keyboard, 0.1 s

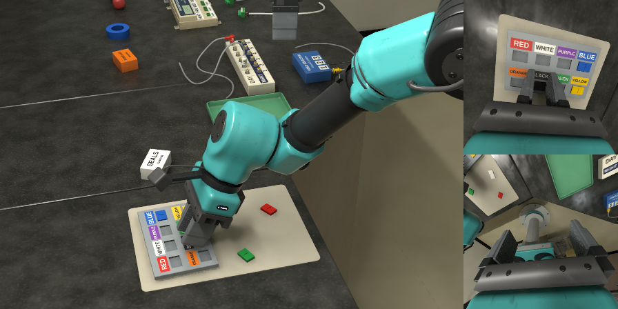R 79 488 1088, 0 100 0, 4 0 100, 94. L -75 731 832, -43 90 -12, -27 0 96, 23. Camera 1622, -1 57 82, 100 2 0

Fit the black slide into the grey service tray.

L> z13
